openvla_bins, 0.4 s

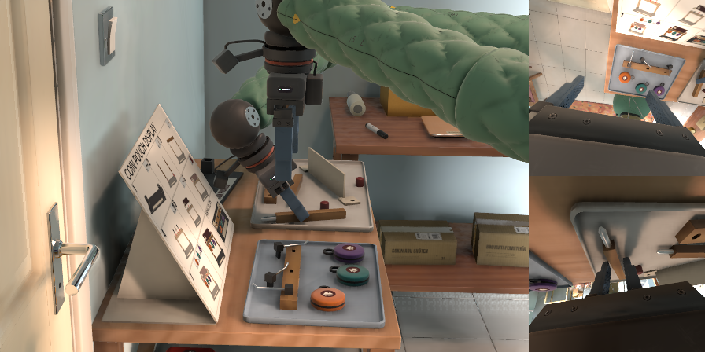R 64 63 1620, 55 74 38, -20 -32 93, 24. L 31 -25 1189, -1 95 32, 10 -32 94, 110. Camera 611, 1 -95 -33

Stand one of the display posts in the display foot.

128 122 126 128 128 129 0 128 128 128 128 128 128 255
